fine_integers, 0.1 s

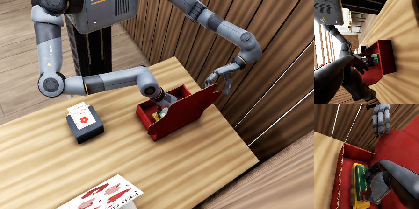R 514 59 70, 1 0 -100, 61 79 1, 36, tips 16 20 123, 26 73 125, 6 72 124, -15 73 121. L 591 262 174, 58 -49 -65, 65 76 1, 59, tips 17 -9 124, 27 -84 125, 6 -85 124, -16 -85 121. Base. Camera 891 -428 1055, -36 40 -84, 56 81 14
51417,5882,7034,10174,29621,94,3589,1586,2010,12321,2589,7280,12454,560,7219,12447,-1489,7279,12104,59150,26224,17350,8099,21625,-3609,5874,1689,-946,12387,2697,-8437,12488,560,-8503,12446,-1599,-8487,12091,0,0,0

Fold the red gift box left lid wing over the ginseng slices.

51391,5661,5374,10211,29683,13,3432,1669,2147,12393,2581,7201,12470,560,7130,12402,-1525,7269,12106,59492,26277,17089,8090,21659,-3644,5869,1696,-916,12387,2686,-8417,12487,560,-8483,12443,-1633,-8464,12090,-5,-3,0
